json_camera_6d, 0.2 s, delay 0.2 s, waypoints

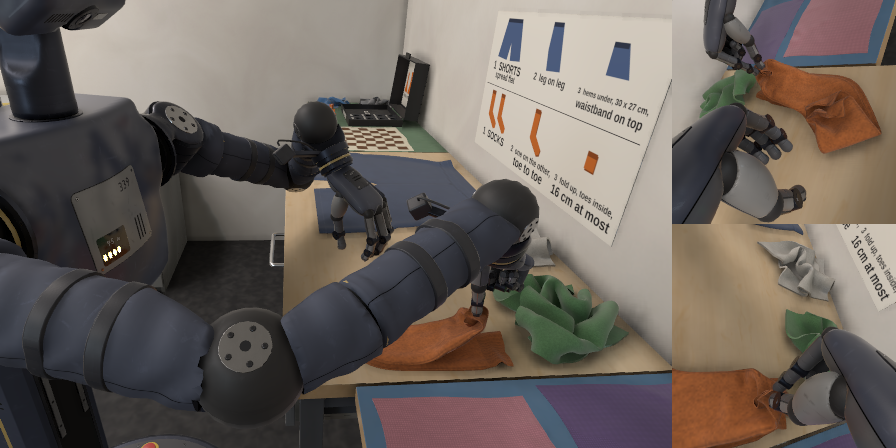R 213 120 664, -5 90 44, 50 -36 79, 0, tips 15 39 125, 16 53 126, 6 45 63, -10 43 56, -22 42 51. L 33 41 771, -4 89 45, -80 -29 52, 37, tips 15 -21 124, 21 -73 125, 4 -73 125, -12 -74 122, -28 -76 110. Base. Camera 624, 4 -89 -45
{"right": {"position": [0.213, 0.120, 0.664], "rotation": [-0.866, -0.259, 0.429, 0.498, -0.363, 0.787], "gripper": 0.000, "thumb": [0.015, 0.039, 0.125], "index": [0.016, 0.053, 0.126], "middle": [0.006, 0.045, 0.063], "ring": [-0.010, 0.043, 0.056], "little": [-0.022, 0.042, 0.051]}, "left": {"position": [0.033, 0.041, 0.771], "rotation": [-0.592, 0.338, -0.731, -0.805, -0.293, 0.516], "gripper": 0.037, "thumb": [0.015, -0.021, 0.124], "index": [0.021, -0.073, 0.125], "middle": [0.004, -0.073, 0.125], "ring": [-0.012, -0.074, 0.122], "little": [-0.028, -0.076, 0.110]}, "base": [0.000, 0.000, 0.000]}

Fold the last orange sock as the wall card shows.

{"right": {"position": [0.240, 0.150, 0.681], "rotation": [-0.839, -0.271, 0.473, 0.543, -0.353, 0.762], "gripper": 0.000, "thumb": [0.019, 0.072, 0.110], "index": [0.023, 0.020, 0.109], "middle": [0.006, 0.045, 0.064], "ring": [-0.010, 0.043, 0.056], "little": [-0.021, 0.041, 0.051]}, "left": {"position": [0.026, 0.071, 0.750], "rotation": [-0.613, 0.330, -0.718, -0.789, -0.302, 0.535], "gripper": 0.037, "thumb": [0.015, -0.021, 0.125], "index": [0.022, -0.073, 0.126], "middle": [0.004, -0.074, 0.125], "ring": [-0.012, -0.074, 0.122], "little": [-0.028, -0.076, 0.110]}, "base": [0.000, 0.000, -0.001]}
